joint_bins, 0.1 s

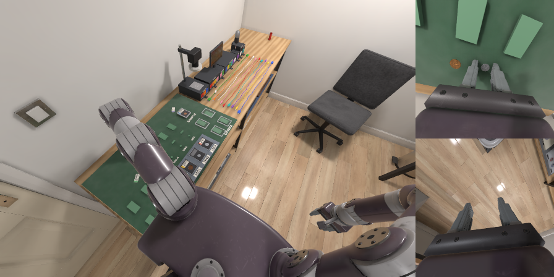R joints 27 27 47 98 3 8 -2, 335 -326 881, 1 0 -100, 46 89 1, 57. L joints 72 69 14 63 0 33 26, 212 654 824, 0 0 -100, -99 -13 0, 31. Torso joints 792. Base. Head 31 56. Camera 2 38 1656, 47 29 -83, 52 -85 0

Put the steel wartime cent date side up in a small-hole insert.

128 128 128 128 128 128 128 154 128 128 128 128 128 128 128 85 128 128 128 128 128 128
